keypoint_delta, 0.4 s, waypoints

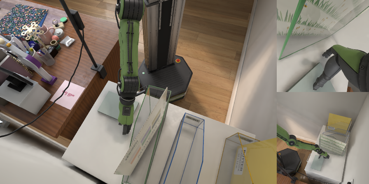R -117 767 240, -24 97 9, -4 9 -100, 96, tips 15 -11 123, 24 102 125, 7 104 126, -10 40 66. Camera 794, -7 89 45, 100 8 0

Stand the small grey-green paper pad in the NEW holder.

R492500510511500503497500504t500501501i500501500m500500500r500500499
